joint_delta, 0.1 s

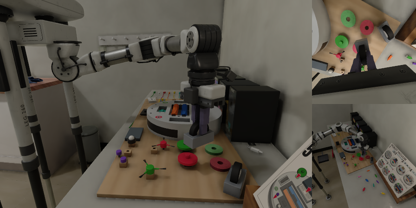R joints -16 102 91 82 79 91 74, 768 -251 139, 1 0 -100, 64 -77 1, 15. Torso joints 638. Base. Camera 720 -696 339, -15 95 -29, 99 15 -2

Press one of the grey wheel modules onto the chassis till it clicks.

R403503481574493508584485 B500500500
